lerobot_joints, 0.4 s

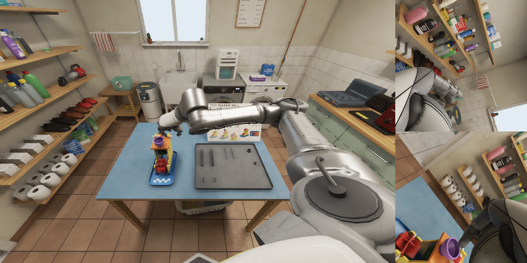R joints 60 61 -58 134 52 -66 17, 583 -123 1174, 33 -16 -93, 43 90 0, 25, tips 14 22 134, 16 79 135, 7 47 80, -11 43 71. L joints 36 135 -53 135 -55 -30 -81, 508 352 1468, 69 -71 16, -72 -64 26, 104, tips 9 10 133, 25 -112 135, 6 -113 135, -11 -113 131. Torso joints 871. Base. Head -26 41. Camera 131 -36 1578, 68 -33 -65, -43 -90 0
{"right_j1.pos": 59.7, "right_j2.pos": 60.6, "right_j3.pos": -57.7, "right_j4.pos": 134.0, "right_j5.pos": 51.9, "right_j6.pos": -65.8, "right_j7.pos": 16.7, "right_grip.pos": 25, "right_thumb_x.pos": 13.8, "right_thumb_y.pos": 21.6, "right_thumb_z.pos": 133.9, "right_index_x.pos": 16.1, "right_index_y.pos": 79.5, "right_index_z.pos": 135.4, "right_middle_x.pos": 6.9, "right_middle_y.pos": 46.9, "right_middle_z.pos": 79.7, "right_ring_x.pos": -10.6, "right_ring_y.pos": 43.5, "right_ring_z.pos": 71.0, "left_j1.pos": 35.7, "left_j2.pos": 134.8, "left_j3.pos": -53.0, "left_j4.pos": 135.0, "left_j5.pos": -55.0, "left_j6.pos": -29.7, "left_j7.pos": -80.7, "left_grip.pos": 100, "left_thumb_x.pos": 8.8, "left_thumb_y.pos": 9.9, "left_thumb_z.pos": 133.1, "left_index_x.pos": 24.9, "left_index_y.pos": -112.5, "left_index_z.pos": 134.8, "left_middle_x.pos": 6.5, "left_middle_y.pos": -112.5, "left_middle_z.pos": 135.3, "left_ring_x.pos": -11.4, "left_ring_y.pos": -113.2, "left_ring_z.pos": 131.3, "t1.pos": 871.0, "forward.pos": 0.0, "left.pos": 0.0, "turn_left.pos": 0.0, "pan.pos": -25.7, "tilt.pos": 40.7}

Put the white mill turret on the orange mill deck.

{"done": true}
